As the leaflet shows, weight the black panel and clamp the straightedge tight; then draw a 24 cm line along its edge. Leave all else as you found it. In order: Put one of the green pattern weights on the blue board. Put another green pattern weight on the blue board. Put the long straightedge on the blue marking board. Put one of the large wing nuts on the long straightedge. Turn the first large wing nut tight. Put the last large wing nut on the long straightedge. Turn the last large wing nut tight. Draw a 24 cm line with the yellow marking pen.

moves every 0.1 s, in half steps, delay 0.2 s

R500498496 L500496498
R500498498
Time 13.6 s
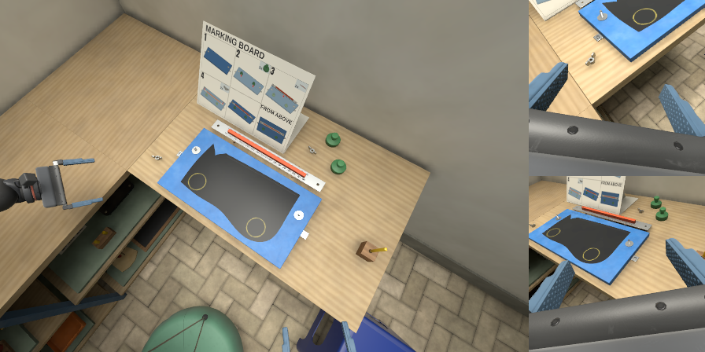C569 R520644222492532595599492510110e543731104 L367670312576553537519536409110e246571222

R502498504
R502500514500500504500e504496512
R504500524498500506500e506492518
R506500536498500506500e510488526
R507502548496502508500e512484532
R505506558496502510500e517482538 L500498496
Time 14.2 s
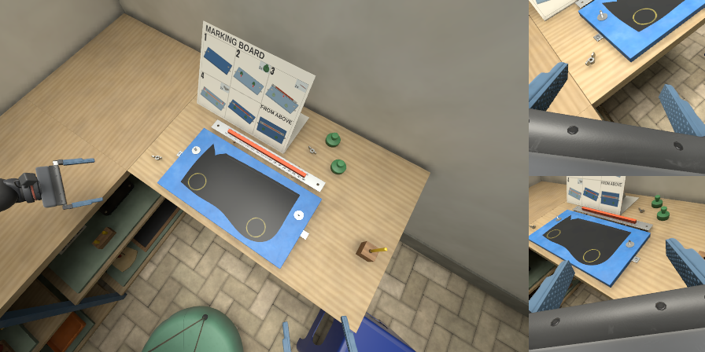C569 R520644226492532594599495511110e544730106 L367670312576553537519536409110e246571222

R507506568494502512500e519476544
R507510578494502512500e519472550
R505512586492504512500e521466554
R503518594492504512500e523464556
R503520600490506512500e523458560
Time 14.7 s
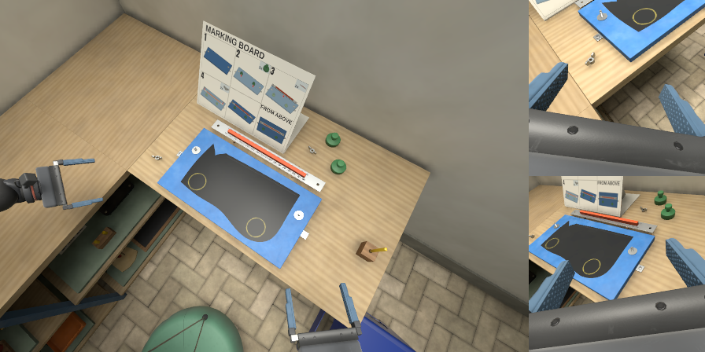C569 R522647245490536593599505509110e549723119 L367670312576553537519536409110e246571222

R501524602488506510500e523454562
R501528606488508510500e525448564
R503536610488510508500e525444564
R505538606488512506500e523442564
R507540604488512504500e519438564
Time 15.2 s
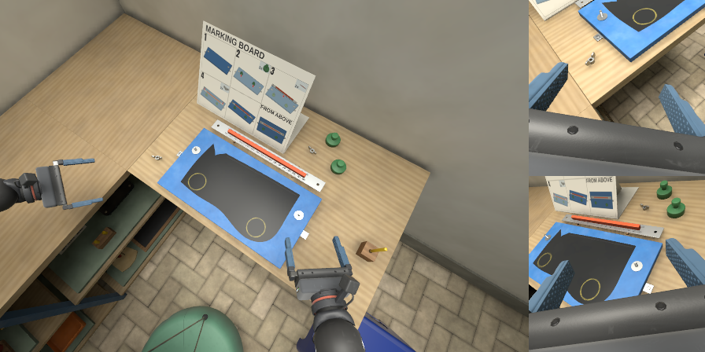C569 R523653269491544589599515503110e554713131 L367670312576553537519536409110e246571222

R513544600488514502500e519434562
R517542594488516500500e517432560
R523544588490516498500e517430558
R531542584490516496500e515428556
R539540573490518494500e511430552
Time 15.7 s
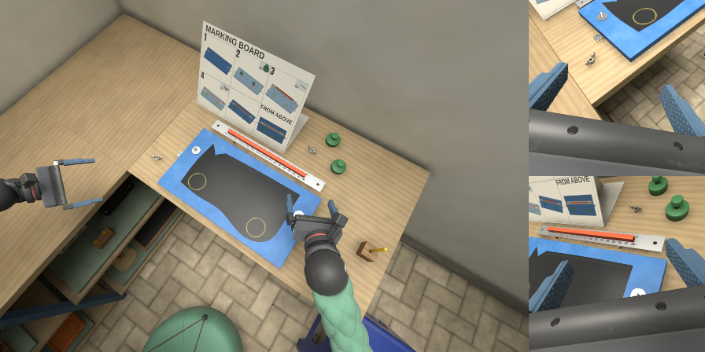C569 R526666300501554584598518488110e561693149 L367670312576553537519536409110e246571221

R543536565492518494500e509430548
R549534559494518492500e507434544
R555528551496518492500e505436542
R555520543496516490500e502440536
R556514533498516490500e500446534
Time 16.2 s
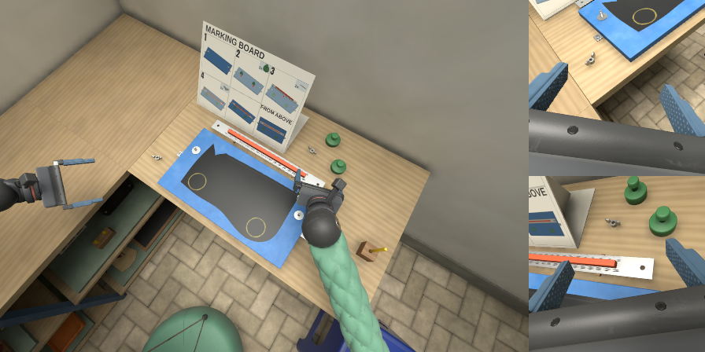C569 R536676317515560579596512473110e564679158 L367670312576553537519536409110e246571221

R554508527498514492500e500452528
R550506521500512492500e498460526
R544502517500510492500e496464526
R536500514500510494500e494470524
R530496510500508496500e494476520
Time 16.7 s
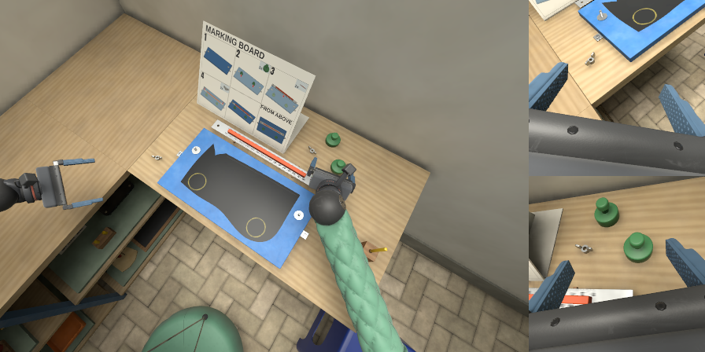C569 R550681326530560574592504461110e565665164 L367670312576553537519536409110e246571221

R518496504500504496500e494486516
R512498500e496494508
hold
hold
hold
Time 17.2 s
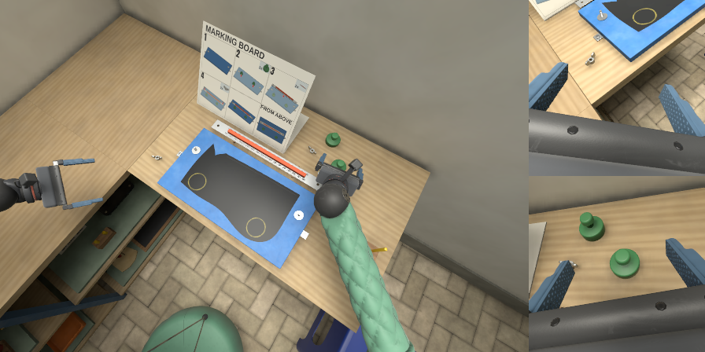C569 R557681329536559572590500456110e565659166 L367670312576553537519536409110e246571221

hold
hold
R498494496
R498492494
hold
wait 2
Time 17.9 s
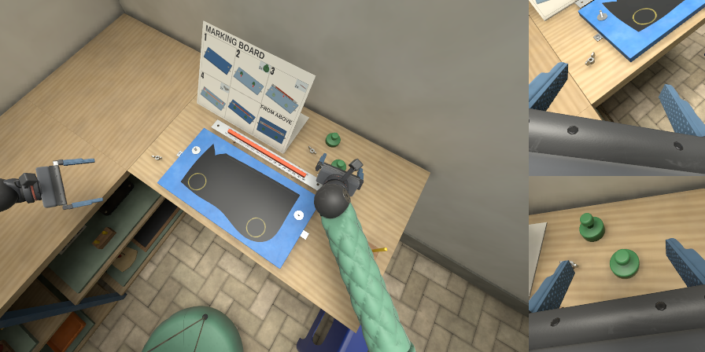C569 R556681329536559572590500456110e565659166 L367670312576553537519536409110e246571221

R504510504500500500486
R508522512500500500470
R510532516
R510532516502500500466
R512534516
R512536518500500500494
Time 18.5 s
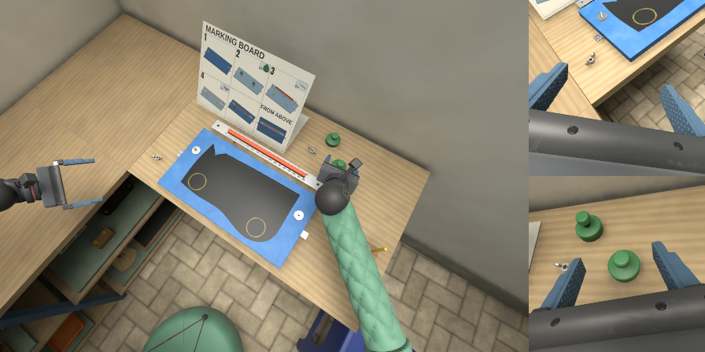C569 R558686332536559572590500456070e564661168 L367670312576553537519536409110e246571221

R508530516
R508526514
R508518510502502500500
R504514506
R502508502
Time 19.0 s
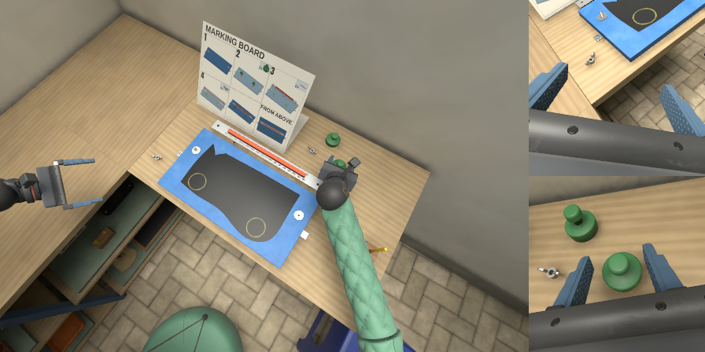C569 R561695337536559572590500456060e561665171 L367670312576553537519536409110e246571221

R502502500
hold
hold
R500498498500500500460
R500498498500500500460
R500496498500500500460
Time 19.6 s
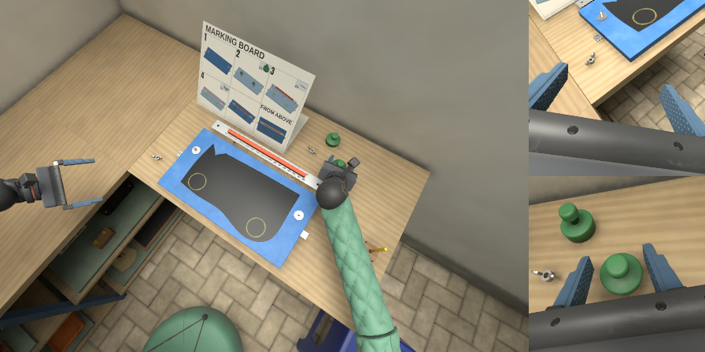C569 R561697338536558572589500455060e560666172 L367670312576553537519536409110e246571221

R500496498500500500460
hold
hold
hold
hold
hold
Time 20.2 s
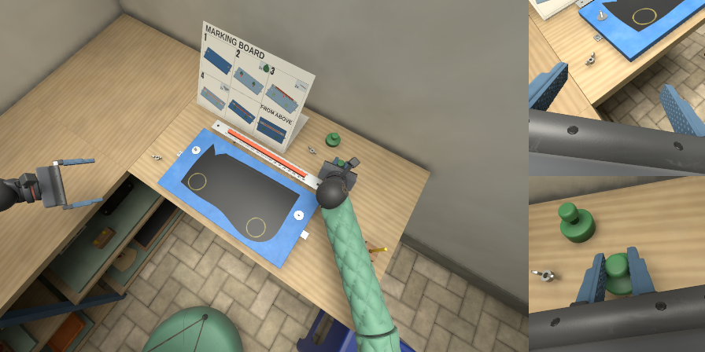C569 R561697338536559572589500455025e559666172 L367670312576553537519536409110e246571221

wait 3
R500478498
R498458496
R492444490502496500500e506474504
R482442480502494500500e510476498
R466444468500490500500e514480488
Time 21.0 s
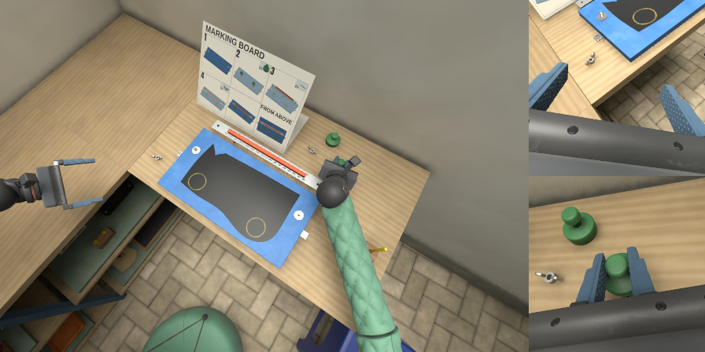C569 R561694338536559572589500455025e560665173 L367670312576553537519536408110e246571221

R447454459500488500500e518486476
R429464445500482500500
R415472433500478500500
R405480425500474500500
R399484421500474500500e523504452
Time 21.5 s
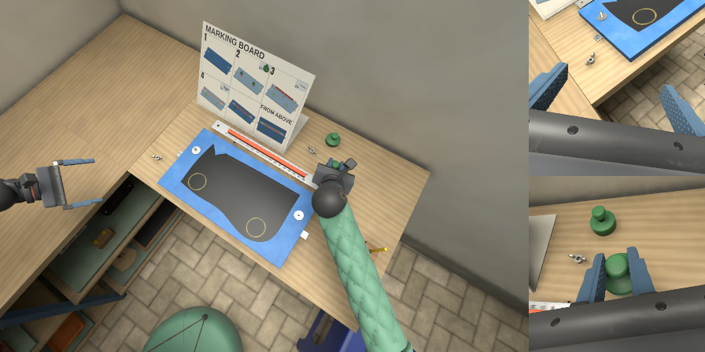C569 R550682329529559576593500464025e566660165 L367670312576553537519536409110e246571221

R395486419500472500500e519502458
R391488419500472502500e517500462
R391494423500472502500e514508466
R389496424500472500500e510508474
R389498424500472500500e506508480
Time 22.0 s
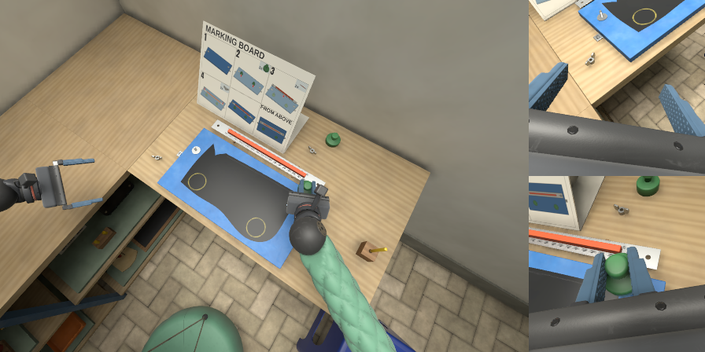C569 R524679310511559580599500486025e572660152 L367670312576553537519536409110e246571221

R393502425500474500500e504508484
R399510431500476500500e502512488
R413516443502478500500e500516492
R433526455500482502500e498518494
R452534465500488502500
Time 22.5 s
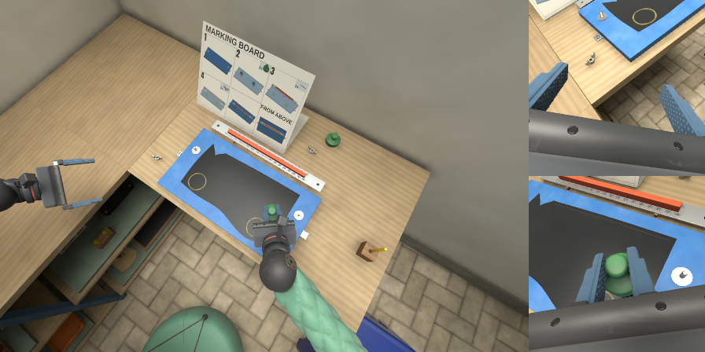C569 R496680291493559581600500509025e574662146 L367670312576553537519536409110e246571221

R472536478500492500500
R486534488
R496524494
R498518496
R500508496
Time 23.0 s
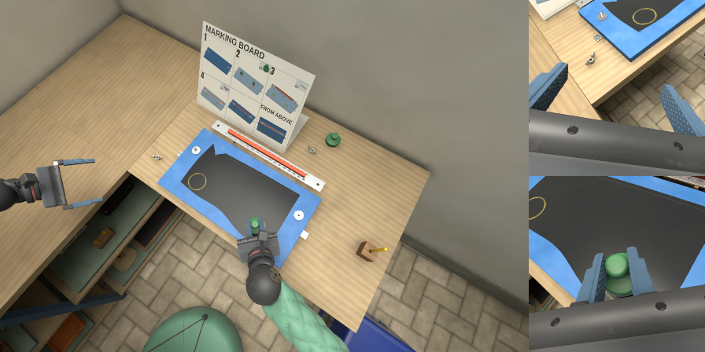C569 R485689284484559579598500519025e573668143 L367670312576553537519536409110e246571221

R500504498500500500530
hold
hold
hold
hold
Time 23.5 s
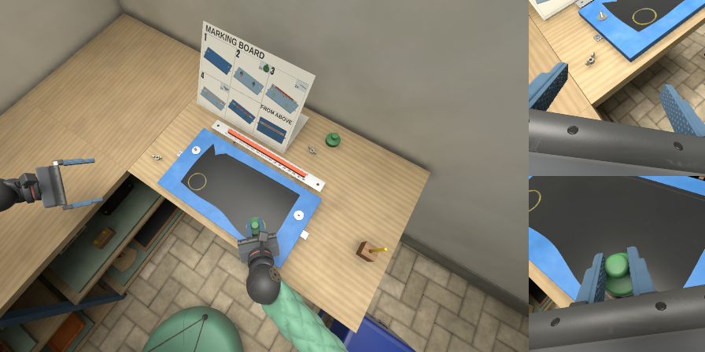C569 R485692284484559579598500520035e573670143 L367670312576553537519536409110e246571221

hold
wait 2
R502480492e504486502
R504460488e508476500
R508448490502502500500e508470502
R516450500502504500500
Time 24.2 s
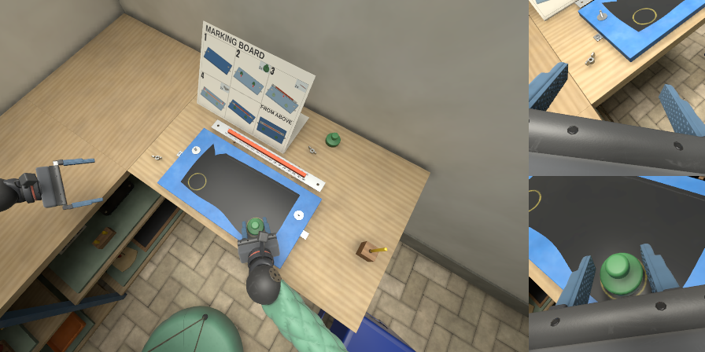C569 R485690283484559579598500519055e574668143 L367670312576553537519536409110e246571221

R530454518502506500500
R543462537502510500503
R559476561502514500500e492490528
R571488579502516500500e487490540
R583494593504520500500e483496546
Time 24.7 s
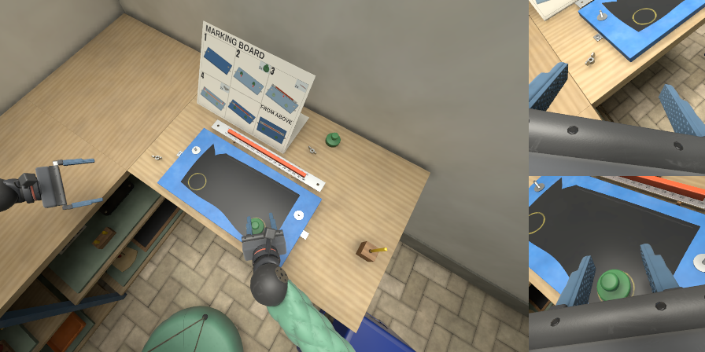C569 R491680287488558581599500515058e575663144 L367670312576553537519536409110e246571221

R585498597504522500500e477502554
R587498599504522500500e475506554
R589498599504522500500e471504560
R591500599506522500500e467508562
R591500595506522500500e465504564
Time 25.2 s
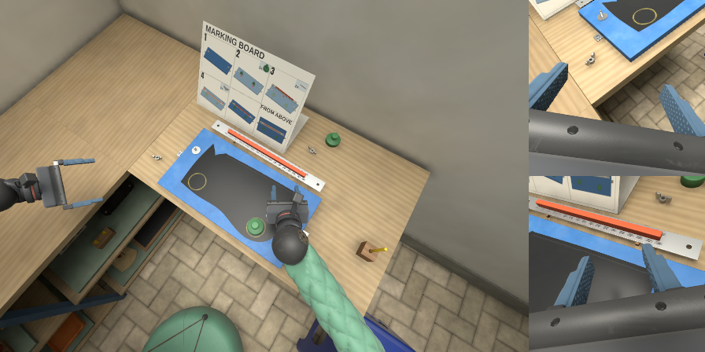C569 R514679313503556583600500496058e569661158 L367670312576553537519536409110e246571221

R591502591504522500500e463502565
R591502591504522498500e457502571
R591502589504522498500e453500573
R589502587504520498500e449498575
R575500571504518498500e453494567
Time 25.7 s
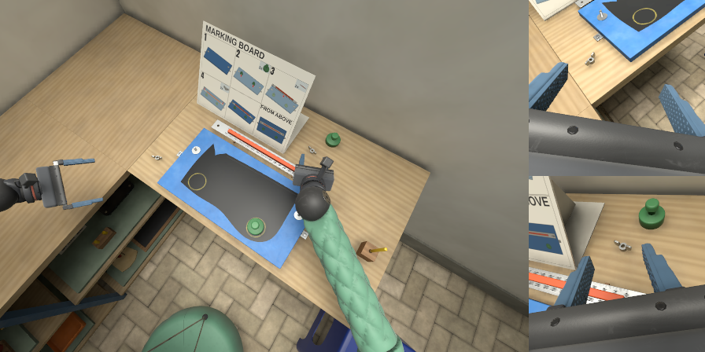C569 R538680339519554582597501478058e560661173 L367670312576553537519536409110e246571221

R559498555504514498500e457494559
R543496537504510498500e465498546
R526496522502506498500e472500534
R512498508502504500500e482500522
Re488500514
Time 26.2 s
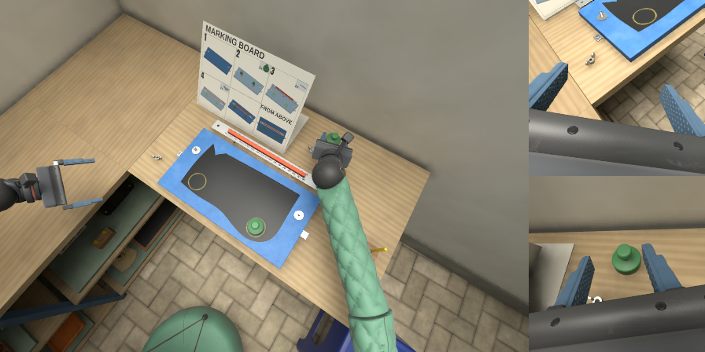C569 R554681354529552581594500466058e553659183 L367670312576553537519536409110e246571221

hold
R498496498
hold
hold
R504512506
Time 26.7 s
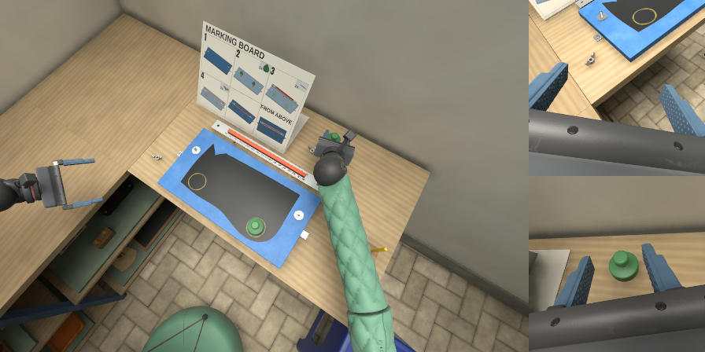C569 R555681355530551581594501465058e552659185 L367670312576553537519536409110e246571221

R508526518
R510538524
R508538526
R508538524
R508534522
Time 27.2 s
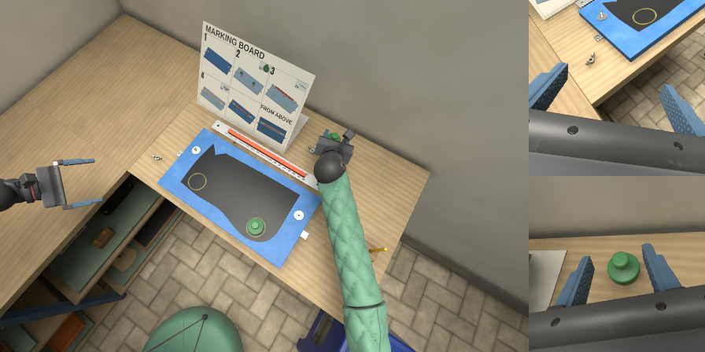C569 R556688360530551581594501465058e548662189 L367670312576553537519536409110e246571221

R508526516
R506518510
R502510506
R500504502
hold
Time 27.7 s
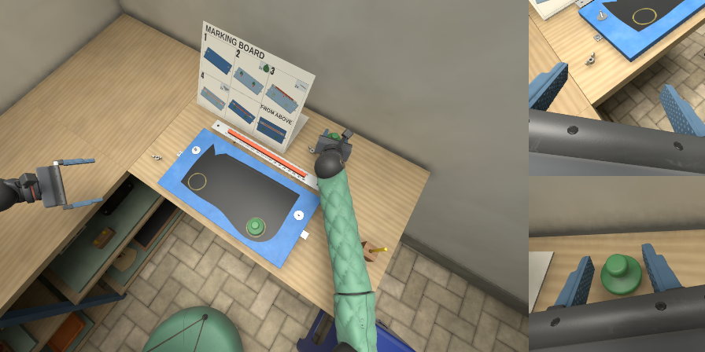C569 R559695365530551581594501465058e543664193 L367670312576553537519536409110e246571221

hold
R500496496500500500460
R500496498500500500460
R500496498500500500460
R500496498500500500460
R500496496500500500469
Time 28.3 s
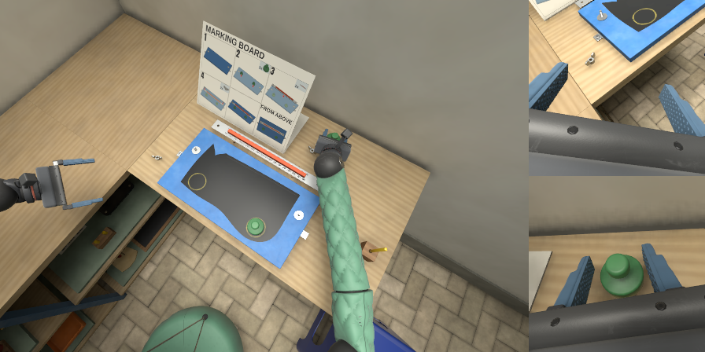C569 R559696365530551580594500465053e542664194 L367670312576553537519536409110e246571221

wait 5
R500496496
hold
hold
R500478494
R500458494
R492442492500498500500
R478444486500496498500
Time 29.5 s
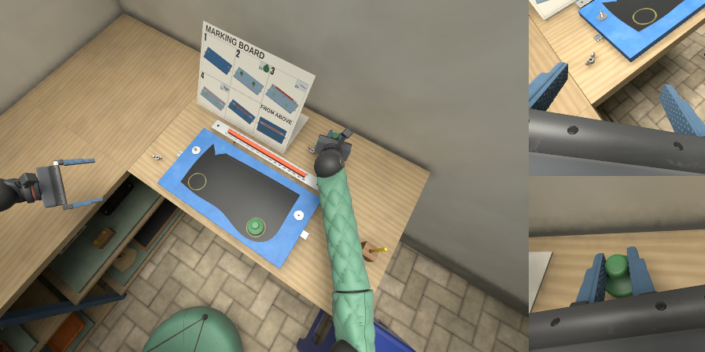C569 R559693365530551580594500465025e543662194 L367670312576553537519536408110e246571221

R458446477502492498500
R440454469502488500500e520490482
R419466459500482502500
R401474451500478500500
R391484445500476500500
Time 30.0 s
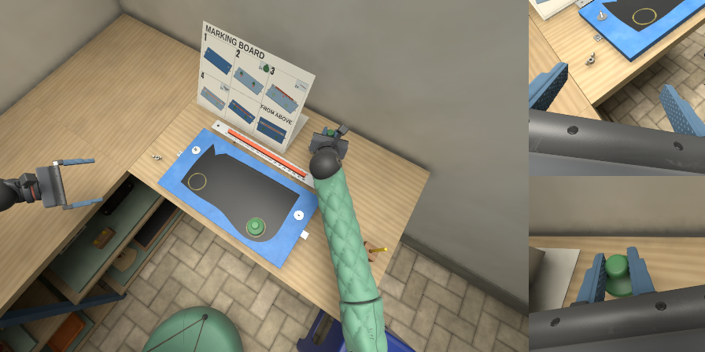C569 R546682359523551583596500473025e550659188 L367670312576553537519536409110e246571221

R383486444500476500500e518510476
R381486442500476500500e516506478
R379486442500474500500e512504484
R379488444500474500500e506510488
R377488448500474502500e500506498
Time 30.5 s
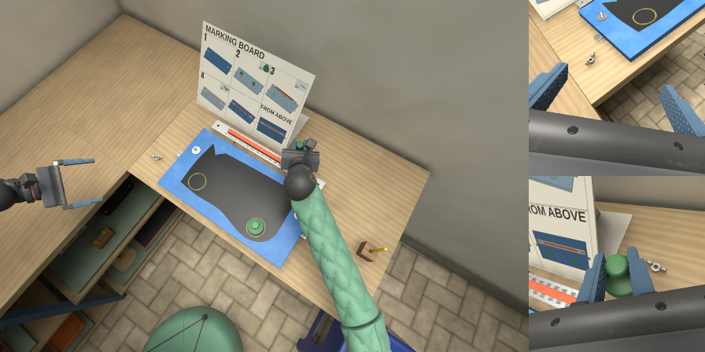C569 R520679346508551586600500491025e555661180 L367670312576553537519536409110e246571221

R377492454500476502500e494504506
R373494458502474500500e488502516
R372496466502474500500e482506522
R368498468500474500500e476508528
R368498472500474500500e470504536
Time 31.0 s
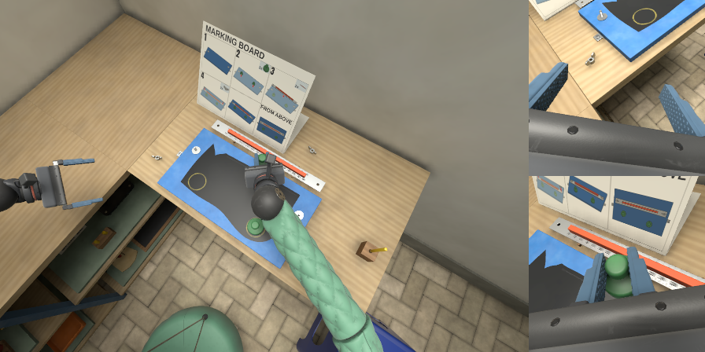C569 R485678334487551585599500516025e556662179 L367670312576553537519536409110e246571221

R368498472500474500500e469502538
R368498472500476500500e465504540
R372500472500476502500e463502543
R386508476500478502500e463506539
R400516477502480500500e464512534
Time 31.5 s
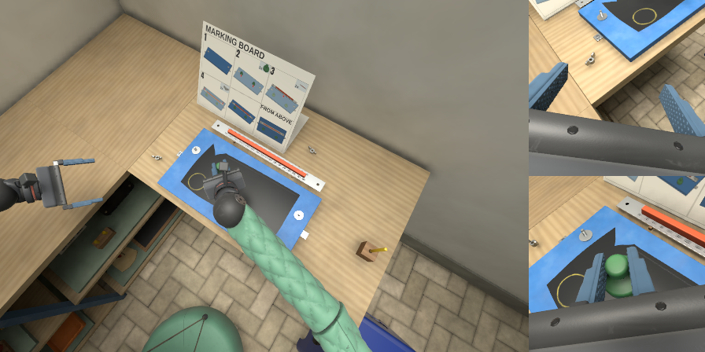C569 R454679328470551580594500535025e551663186 L367670312576553537519536409110e246571221

R424524481500486500500e468516526
R446532485500490500500e474522518
R468532490e480520512
R484532494502496500500e486522506
R496524496
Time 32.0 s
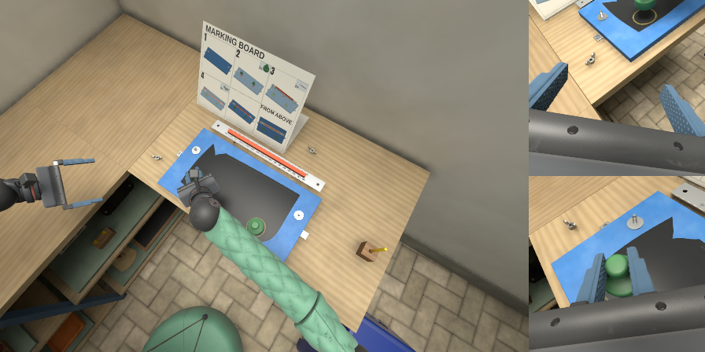C569 R433686324459551576588500548025e543666192 L367670312576553537519536409110e246571221

R500516496
R502508496
R502502498500500500530
R500500498
hold
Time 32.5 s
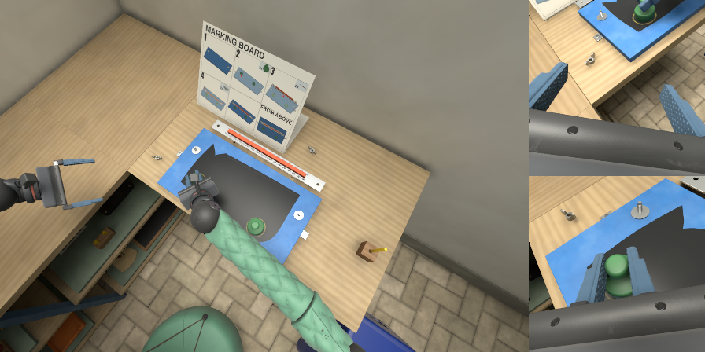C569 R431692324458551575587500549028e542670192 L367670312576553537519536409110e246571221

hold
hold
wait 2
R504480492
R506462488
R506450482
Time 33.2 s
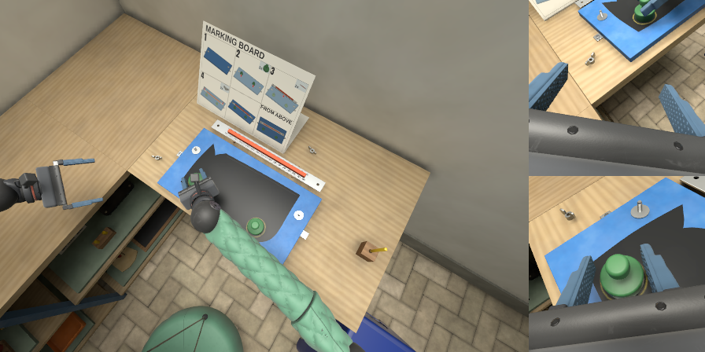C569 R431692324458551575587500549055e542670192 L367670312576553537519536409110e246571221

R504446474e512468500
R503438462498502500500e516466496
R501430450498504500500e518464494
R499430436496504498500
R495430426496504496500
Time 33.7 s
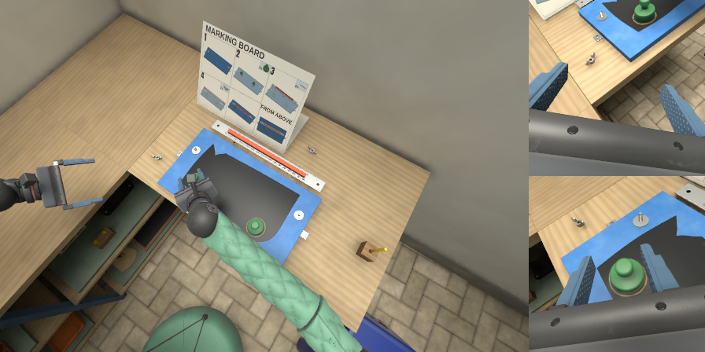C569 R433680319459551575588500548055e546664190 L367670312576553537519536409110e246571221

R493432420494506498500
R491436420494506498500e516462492
R493446432496504498500e510462496
R495456446496504498500e510472496
R497472462e506482498
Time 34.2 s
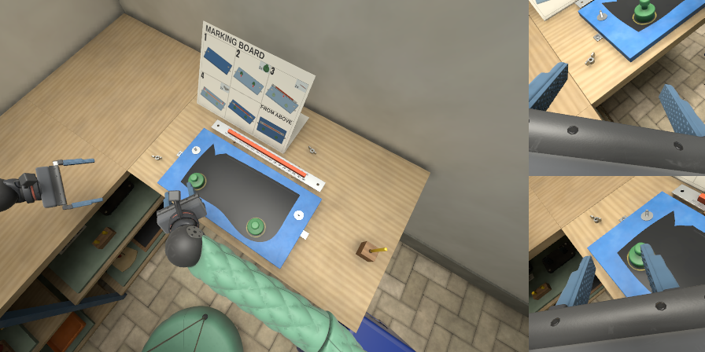C569 R431661299464555575590500543055e553652186 L367670312576553537519536409110e246571221

R498480474
R498488486
hold
hold
hold
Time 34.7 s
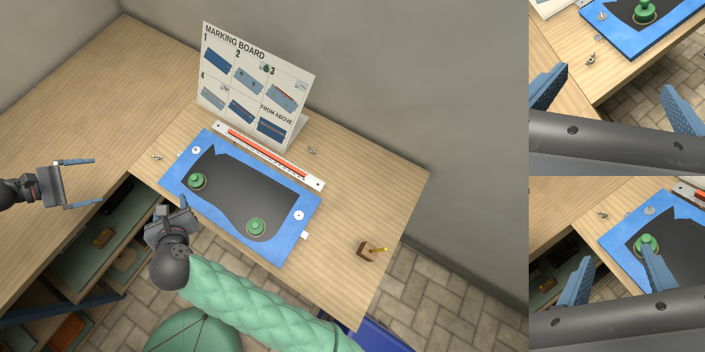C569 R431656292465557575591500542055e554650185 L367670312576553537519536409110e246571221

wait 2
L502496498
L504496502500502498500
L506498504
L510498508500502496500
L512498510500504496500
L514498512500506494500
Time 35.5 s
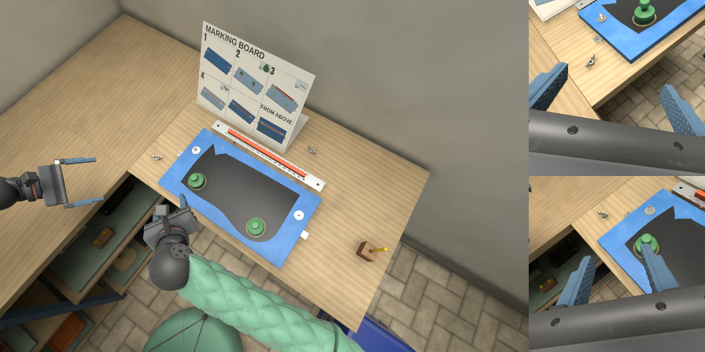C569 R431656292465557575591500542055e554649185 L368670313577552536518535408110e246572222

R500496496 L518498514500506494500e494538536
L522498516500506492500
L524498520500508492500
L526500522500510492500e501546548
L530500522498510492500e501552550
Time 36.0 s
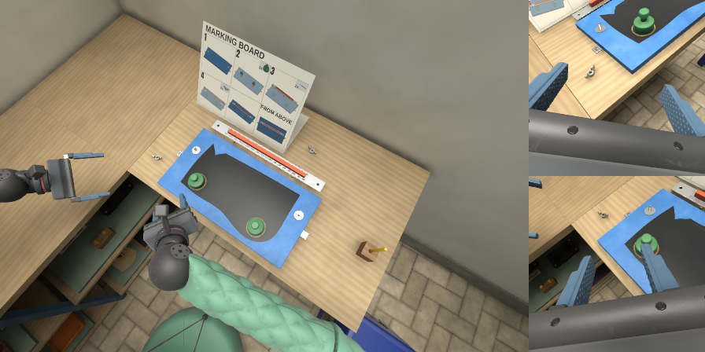C569 R430656292465557575591500542055e554649185 L373671318583547530515534407110e245581230

L532500524498510490500
L536502526498512490500
L538504525498512490500e509564560
L542504527498512492500e509570560
L544504527498514492500e515570564
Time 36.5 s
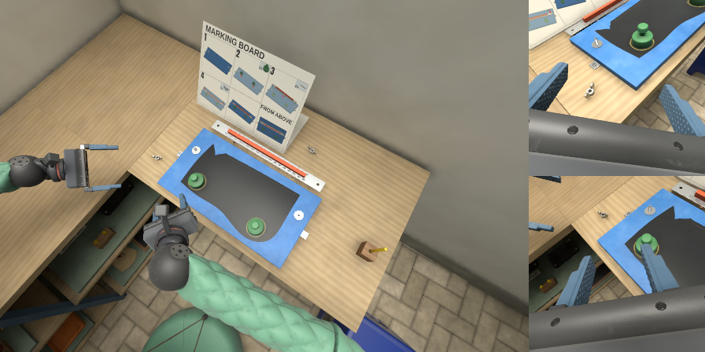C569 R431656292465557575591500542055e554649185 L381672325588542522509531405110e245591239

L546504527498514492500e521568566
L550506527498514492500e525572568
L554506527496514492500e527576568
L556508525496516494500e533576570
L560508525496516496500e541574571
